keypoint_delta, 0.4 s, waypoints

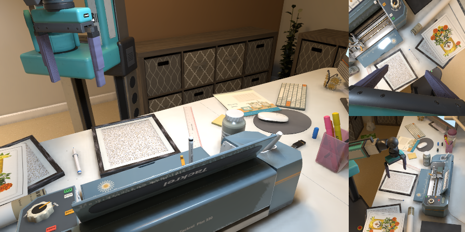R -256 210 590, 0 100 0, -95 0 31, 128. Camera 473, -2 49 87, 100 3 0

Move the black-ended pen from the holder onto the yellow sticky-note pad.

R542513504456498492532498442
